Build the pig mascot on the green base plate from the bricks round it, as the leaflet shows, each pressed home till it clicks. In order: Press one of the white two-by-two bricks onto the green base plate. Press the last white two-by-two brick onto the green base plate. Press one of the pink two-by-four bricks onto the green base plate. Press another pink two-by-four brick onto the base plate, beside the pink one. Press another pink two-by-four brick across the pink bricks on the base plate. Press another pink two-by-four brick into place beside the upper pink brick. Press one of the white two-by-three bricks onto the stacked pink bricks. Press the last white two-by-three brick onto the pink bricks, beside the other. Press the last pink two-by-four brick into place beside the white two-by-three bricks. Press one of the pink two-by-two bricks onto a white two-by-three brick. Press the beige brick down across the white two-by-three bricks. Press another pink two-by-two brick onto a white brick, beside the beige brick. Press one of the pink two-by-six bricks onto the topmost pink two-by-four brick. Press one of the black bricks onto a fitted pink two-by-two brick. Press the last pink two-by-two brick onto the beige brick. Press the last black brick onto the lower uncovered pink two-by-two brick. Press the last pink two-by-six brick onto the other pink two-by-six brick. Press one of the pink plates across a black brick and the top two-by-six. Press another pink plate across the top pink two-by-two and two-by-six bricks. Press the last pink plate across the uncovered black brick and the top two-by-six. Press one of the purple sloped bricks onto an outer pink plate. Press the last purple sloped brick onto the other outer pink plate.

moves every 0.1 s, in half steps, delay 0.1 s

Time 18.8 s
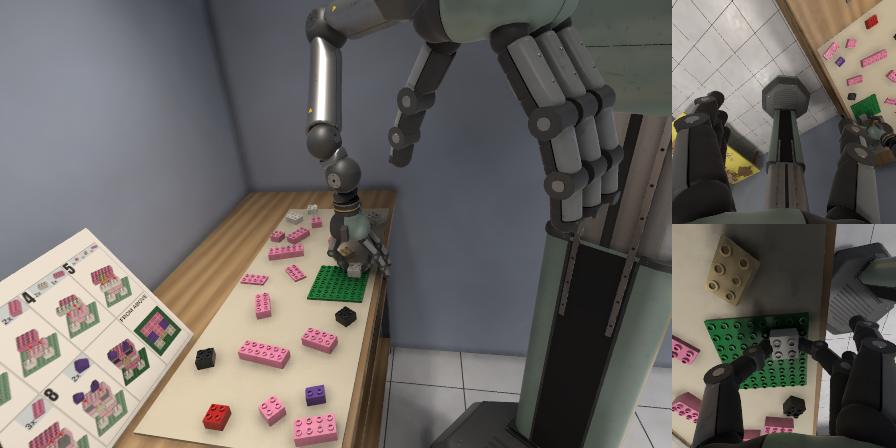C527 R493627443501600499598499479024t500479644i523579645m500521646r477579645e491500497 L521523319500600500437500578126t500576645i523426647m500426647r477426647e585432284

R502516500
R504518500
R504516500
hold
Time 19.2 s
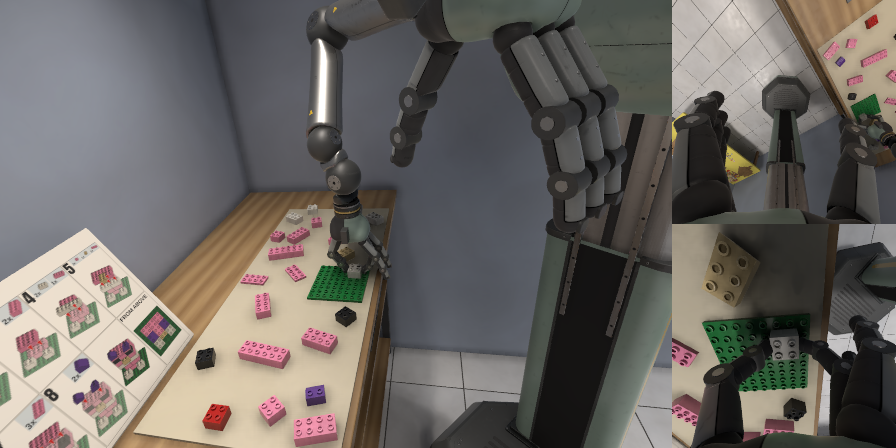C527 R493628443501600499598499479024t500479643i523579645m500521645r477579645e491501496 L521523319500600500437500578126t500576645i523426647m500426647r477426647e585432284

hold
R504510500t500516494m500474490
R504506500t500500501m500499500
R502502500t500499500m500500501
R502498500
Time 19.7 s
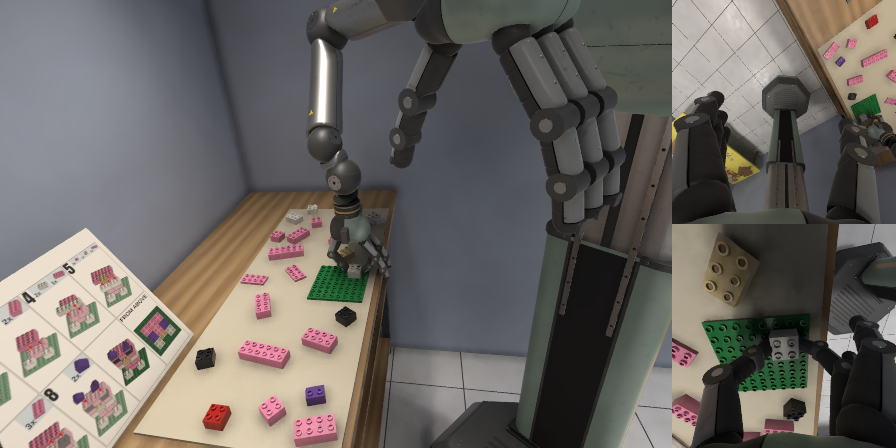C527 R493628443501600499598499479026t500478643i523579645m500522646r477579645e491501496 L521524319500600500437500578126t500576645i523426647m500426647r477426647e585432284

R504496500t500499500m500499500
R504492500t500499500m500500499
R504480500t500495500i500502499m500504499r500502499
R502468500t500489501i500512494m500509500r500512493
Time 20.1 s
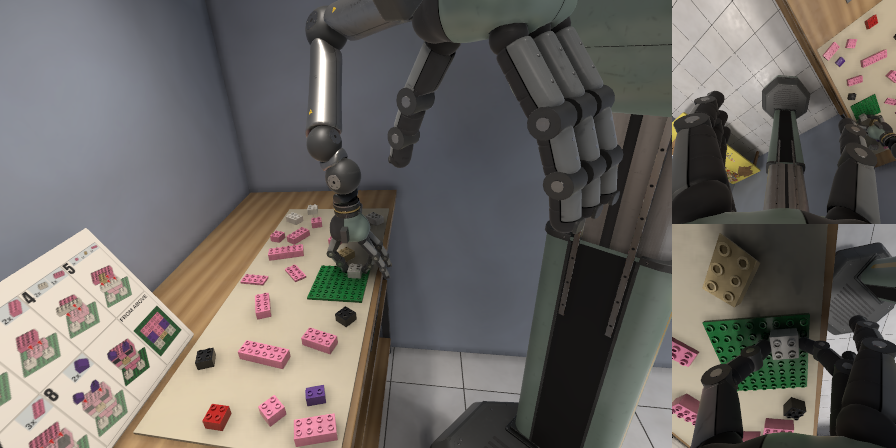C527 R493627443501600499598498479030t500476644i523579645m500524646r477579645e491500497 L521523319500600500437500578126t500576645i523426647m500426647r477426647e585432284

R498460508t500485501i500517490m500513500r500515491
R495456520500498502500t500488501i500516490r500518488
R485458546500496502500i500512491m500506500r500514490
R478464571500496500500i500509493
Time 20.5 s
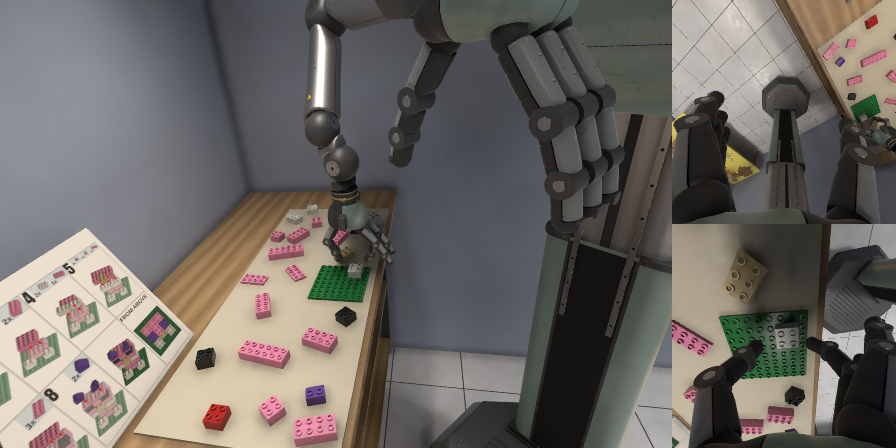C527 R492619445501600499598499480052t500465645i523593637m500535646r477592637e492492498 L521523319500600500437500578126t500576645i523426647m500426647r477426647e585432284

R471470589500496500500r500505496e523426515
R469476597500494500500
R467482599500494502500i500501499
R469486601502494502500r500501499
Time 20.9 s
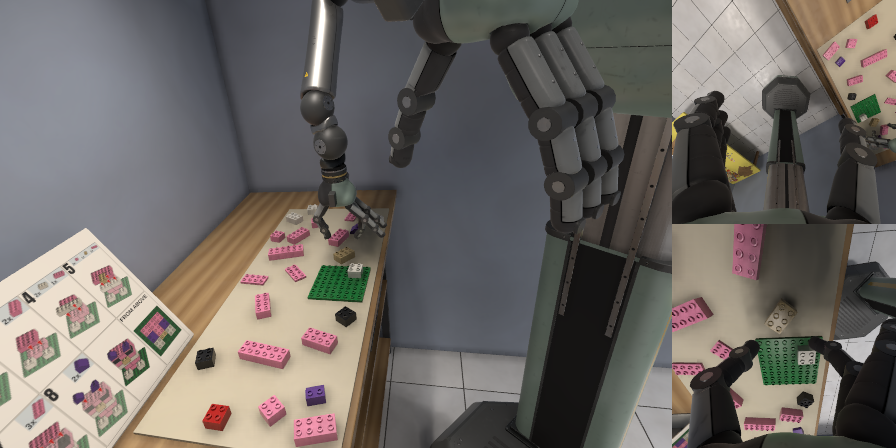C527 R486613463501600499599499483057t500462645i523602630m500537646r477601630e496476502 L521523319500600500437500578126t500576645i523426647m500426647r477426647e585432284

R467488599500494500500
R467490599500494500500
R467492603500494502500
R467496603500494502500
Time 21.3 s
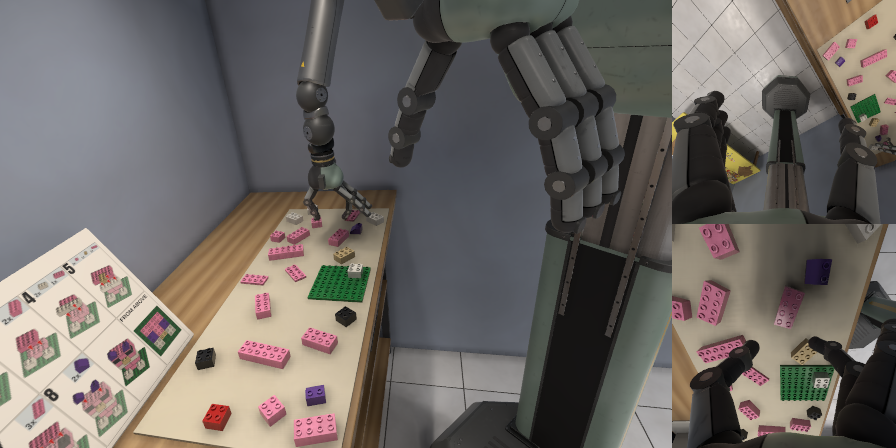C527 R478611485500600500599500488057t500461645i523602629m500537646r477602629e499467502 L521523319500600500437500578126t500576645i523426647m500426647r477426647e585432284

R467498601500496500500
R467500599500496500500
R467502599500494500500
R467506599502494500500
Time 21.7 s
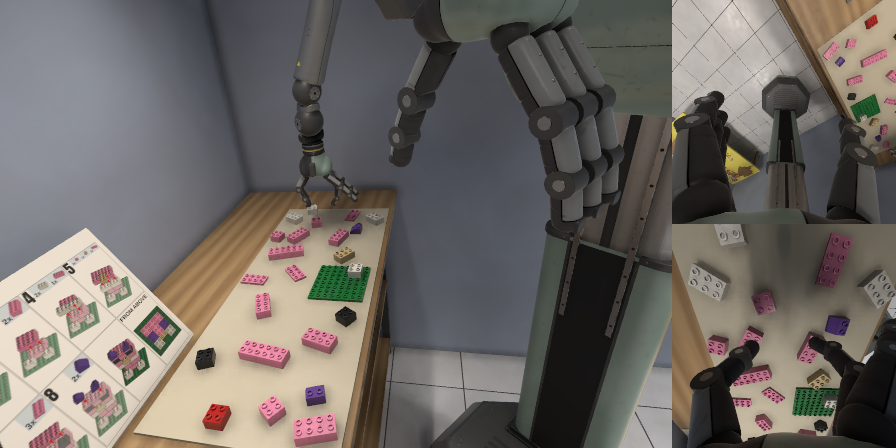C527 R471611508500600499600500492057t500461645i523602629m500537646r477602629e499467502 L521523319500600500437500578126t500576645i523426647m500426647r477426647e585432284

R469510599502494502500
R471514593500494502500
R475518579
R482522559500498502500
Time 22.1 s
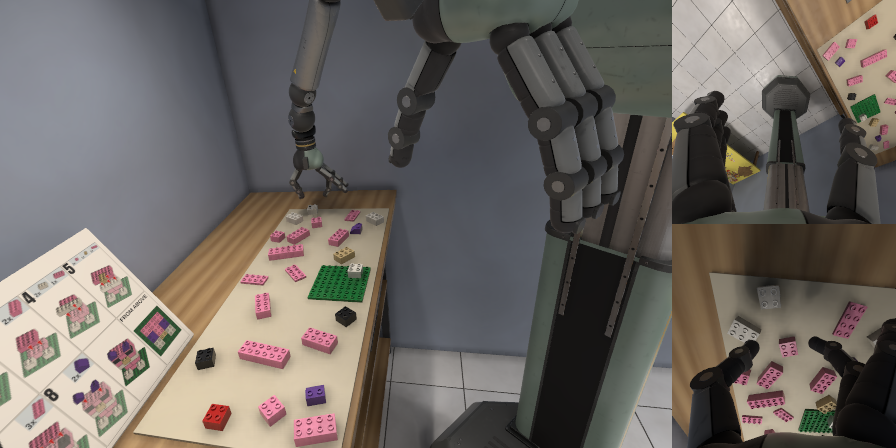C527 R463613529500600500600500497057t500461645i523602629m500537646r477602629e497476502 L521523319500600500437500578126t500576645i523426647m500426647r477426647e585432284

R491522534502498500500
R498518514502498500500
R502508502
hold
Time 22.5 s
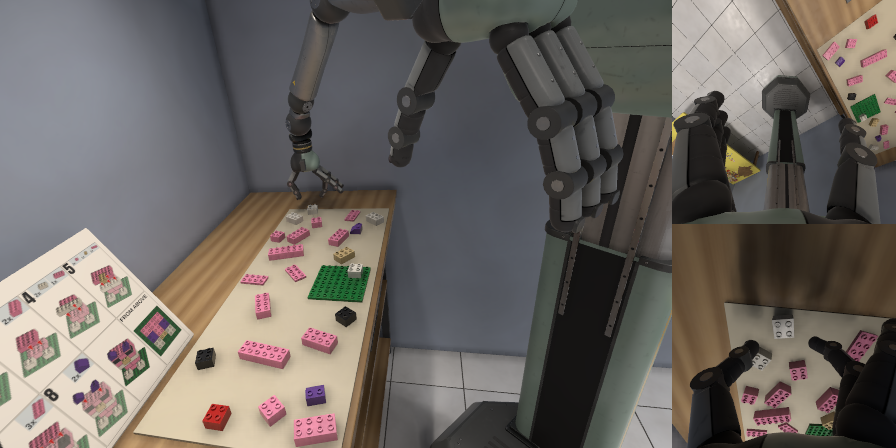C527 R460619538501600499600499498057t500461645i523602629m500537646r477602629e495485502 L521523319500600500437500578126t500576645i523426647m500426647r477426647e585432284

R502498500
hold
hold
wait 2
R504514498t500502500m500499500
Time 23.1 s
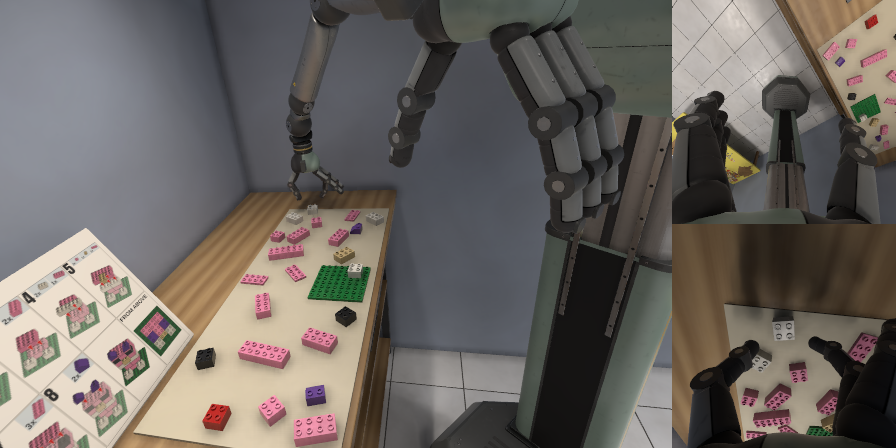C527 R460619538500600500600500498057t500461645i523602629m500537646r477602629e495486502 L521523319500600500437500578126t500576645i523426647m500426647r477426647e585432284

R504530498500502502500t500505500m500495500
R502540500t500509500m500492500
R502538500500502500500t500511500m500489500
R502528500t500512500m500489500
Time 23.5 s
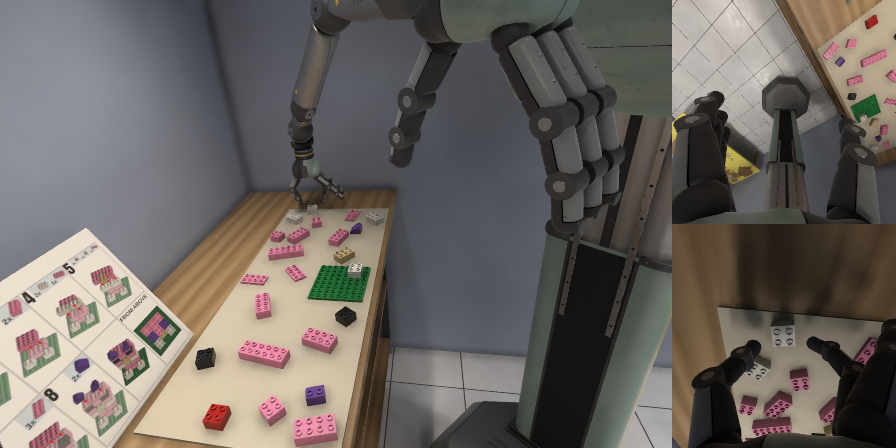C527 R460625538500600500600500498050t500465645i523602629m500533646r477602629e495491501 L521523319500600500437500578126t500576645i523426647m500426647r477426647e585432284

R502516500t500512500m500489500
Rt500511500m500489500
Rt500503499i500499501m500496499r500499501
Rt500505498i500495504m500492497r500495504
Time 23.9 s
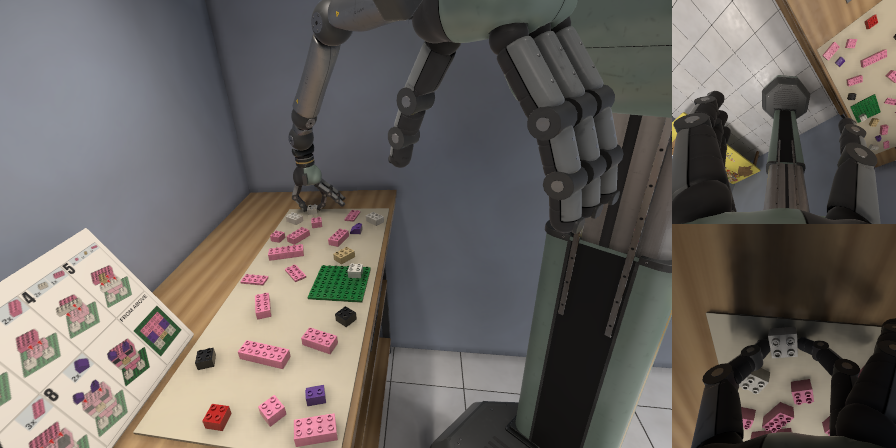C527 R460629538500600500600500497028t500476645i523602629m500522647r477602629e495496501 L521523319500600500437500578126t500576645i523426647m500426647r477426647e585432284

Rt500507497i500494505m500488495r500494505
R502500500i500494505r500494505
Rt500509497i500494505m500487496r500494505
Ri500494505r500494505
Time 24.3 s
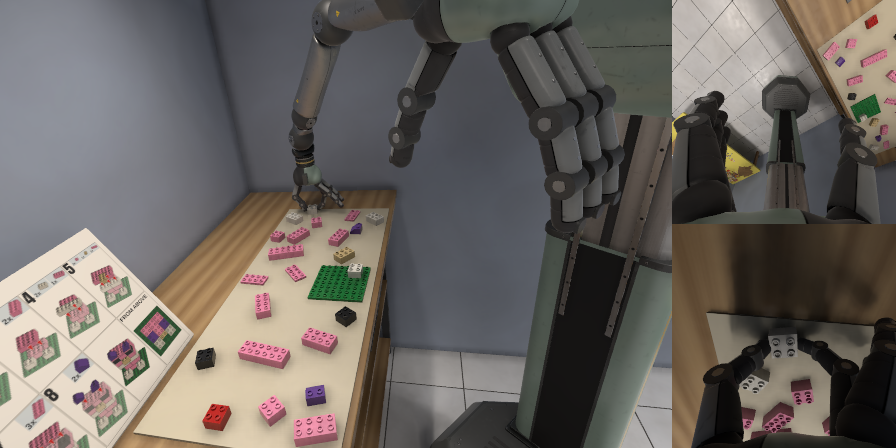C527 R460630538500600500600500497027t500477645i523597634m500521646r477597633e495496500 L521523319500600500437500578126t500576645i523426647m500426647r477426647e585432284

Ri500493505r500493505
Ri500493504r500493504
Ri500496502r500494504
R502494500i500496503r500493504
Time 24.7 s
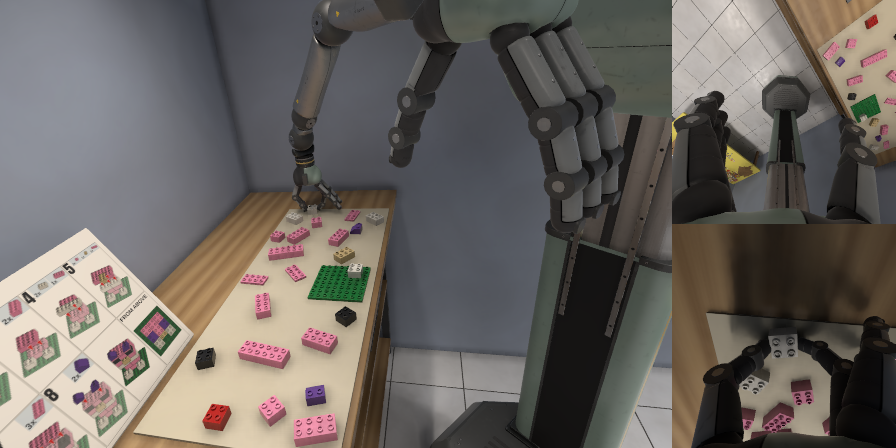C527 R460630538500600500600500497027t500477645i523589640m500521646r477589639e495496500 L521523319500600500437500578126t500576645i523426647m500426647r477426647e585432284

R504482498i500494504r500493504
R506468492i500495503r500496502
R511462470i500500499r500497501
R518460443500502500500i500501499r500497501
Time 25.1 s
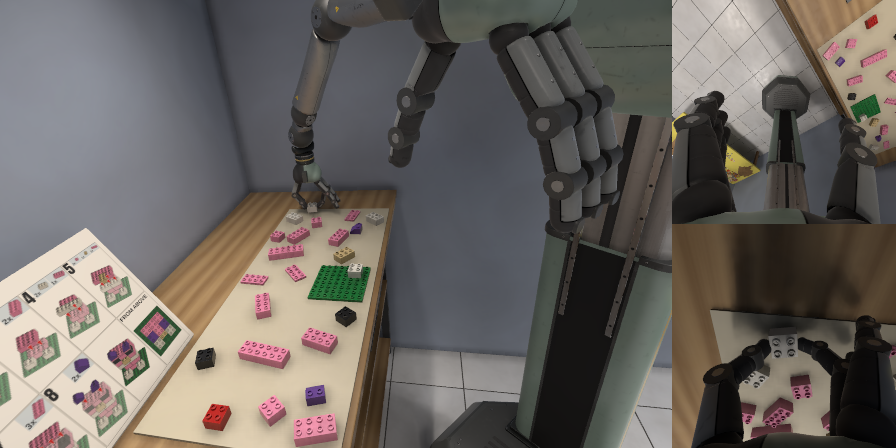C527 R460626537500600500600500497027t500477645i523584643m500521646r477582643e495492501 L521523319500600500437500578126t500576645i523426647m500426647r477426647e585432284

R523464421500504500500i500499500r500497501
R527472407500506500500i500496502r500497501
R531478399500506500500
R531482397500504500500i500496502e512470506
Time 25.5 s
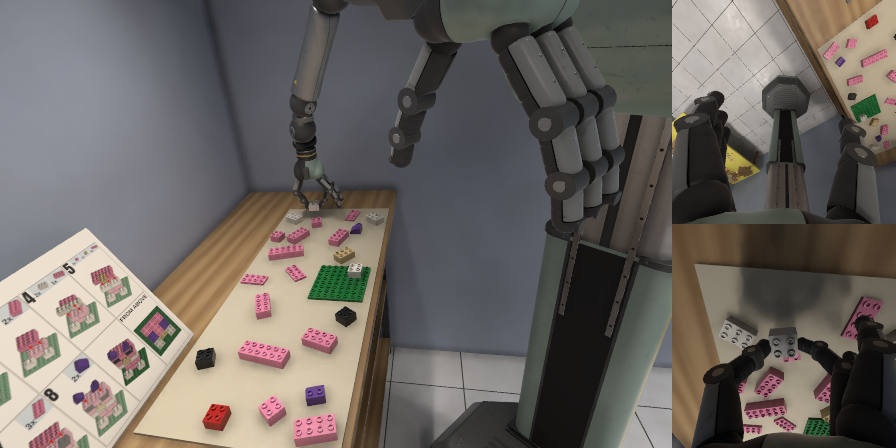C527 R465619521500600500600500494027t500477645i523583643m500521646r477579644e496478502 L521523319500600500437500578126t500576645i523426647m500426647r477426647e585432284

R531486397498504500500e508482504
R531490397498506500500e502490500
R533492397500506498500e500500500
R529494395500504500500
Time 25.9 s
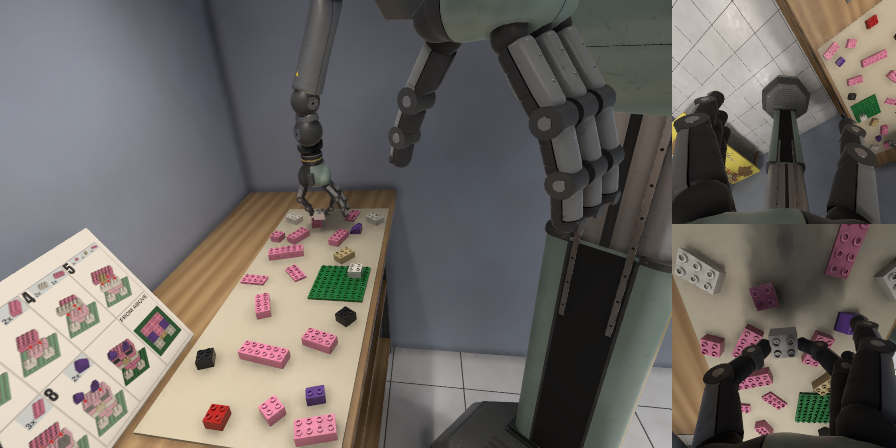C527 R471616499499600500600501490027t500477645i523579645m500521646r477578645e498472502 L521523319500600500437500578126t500576645i523426647m500426647r477426647e585432284

R531496395500504500500
R533496393498506498500
R531498395498506500500
R531500397500504500500
